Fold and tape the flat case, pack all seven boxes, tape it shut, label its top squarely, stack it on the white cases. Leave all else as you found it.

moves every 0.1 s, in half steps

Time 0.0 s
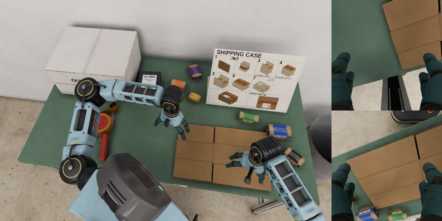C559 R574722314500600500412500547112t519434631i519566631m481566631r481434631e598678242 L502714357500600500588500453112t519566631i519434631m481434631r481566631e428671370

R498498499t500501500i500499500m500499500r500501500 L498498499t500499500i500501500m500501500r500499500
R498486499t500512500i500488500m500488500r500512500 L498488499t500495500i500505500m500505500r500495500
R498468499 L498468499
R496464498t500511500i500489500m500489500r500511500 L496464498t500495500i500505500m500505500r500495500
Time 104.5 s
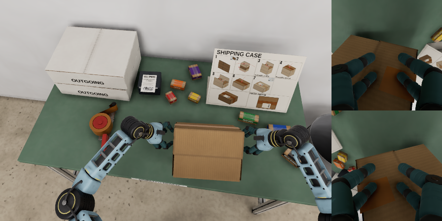C559 R578724344449583523493522403035t519474631i519526631m481525631r481474631e634705263 L498724350554583515507478597035t519525631i519474631m481475631r481526631e425692277

R488560498415498507500 L512558495414500504500r500500501
R488570498418498506500 L512570495417500504500
R488574496424500507500m500502500 L514576496424500503500
R488564493446500503500r500501500 L512564495446500503500
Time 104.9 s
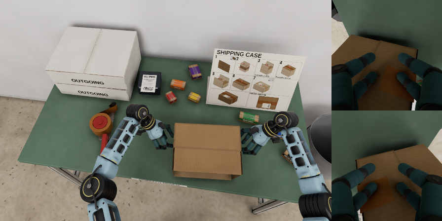C559 R578736344446583484493477403035t519474631i519526631m481525631r481474631e620701275 L498736349552582477507523597035t519525631i519474631m481475631r481526631e442693288

R489550492 L513550493
R486534493m500502501 L513534493
R488524493497498501500 L511522492
R494514494 L505512496
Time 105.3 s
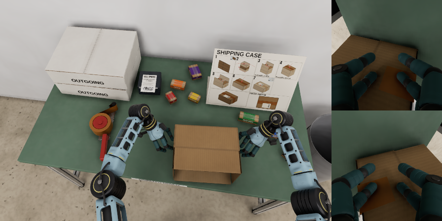C559 R578742343446581477493469405035t519474631i519526631m481525631r481475631e615700279 L498742348551581470507531595035t519525631i519474631m481475631r481526631e449695291

R502506496 L498506499r500499500
R514500496 L487500500
R523496494 L476498499
R525496495m500500499 L476496499m500500499
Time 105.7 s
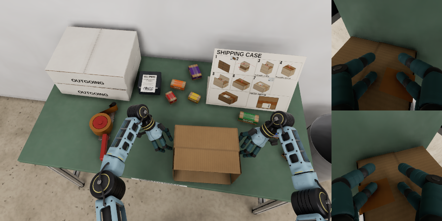C559 R580742343446581477494469405035t519474631i519526631m481527632r481475631e615700278 L496742349551581470507531595035t519525631i519474631m481475632r481525631e448695290

Rm500499499r500499500
R506498497
Rm500499500 Lm500499500
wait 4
R498498495 L498498495
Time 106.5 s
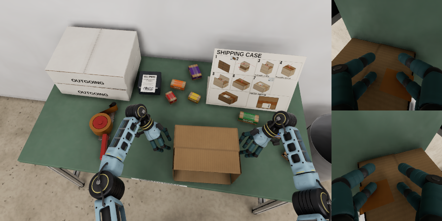C559 R582742343446581477494469405035t519474631i519526631m481525631r481474631e615699278 L495742349551581470507531595035t519525631i519474631m481475631r481525631e448695290

hold
hold
hold
hold
